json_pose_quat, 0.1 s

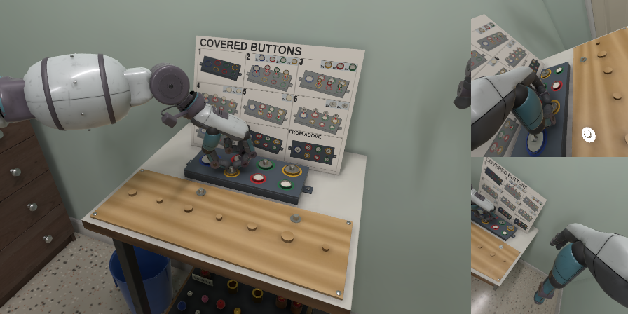R 663 -413 325, 0 0 -100, 100 0 0, 119, tips 21 -14 152, 30 130 154, 6 130 155. L 881 -35 30, 3 -7 -100, -44 90 -7, 0, tips 24 -44 133, 27 -69 136, 9 -55 79. Camera 283 -259 486, 78 28 -55, 33 -94 -1
{"right": {"position": [0.663, -0.413, 0.325], "rotation": [0.000, 0.707, 0.707, 0.000], "gripper": 0.119, "thumb": [0.021, -0.014, 0.152], "index": [0.030, 0.130, 0.154], "middle": [0.006, 0.130, 0.155]}, "left": {"position": [0.881, -0.035, 0.030], "rotation": [0.006, -0.225, 0.974, -0.037], "gripper": 0.000, "thumb": [0.024, -0.044, 0.133], "index": [0.027, -0.069, 0.136], "middle": [0.009, -0.055, 0.079]}}

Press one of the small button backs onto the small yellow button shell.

{"left": {"position": [0.881, -0.035, 0.025], "thumb": [0.026, -0.059, 0.126], "index": [0.030, -0.054, 0.127], "middle": [0.009, -0.056, 0.079]}}
